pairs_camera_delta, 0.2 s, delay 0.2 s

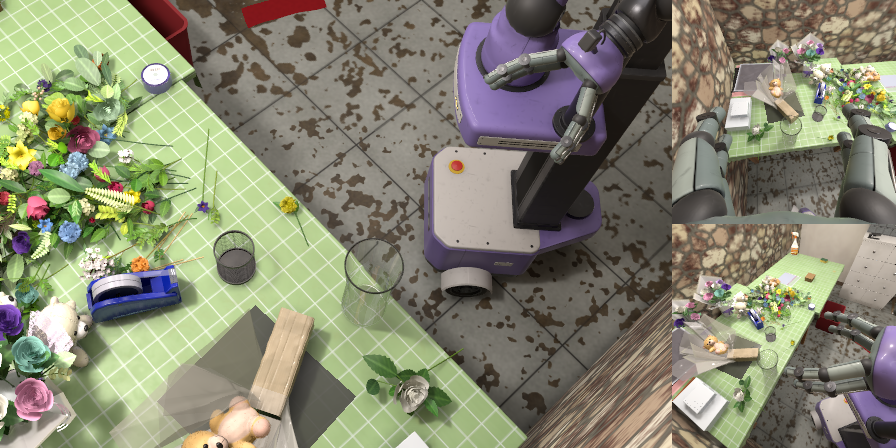R 276 -156 1137, -73 64 25, -57 -77 30, 126, tips 18 -74 147, 18 74 147, -18 74 147, -18 -74 147. Camera 1541, 6 -43 -90

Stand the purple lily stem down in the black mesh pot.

position x=-1 y=+17 z=+34
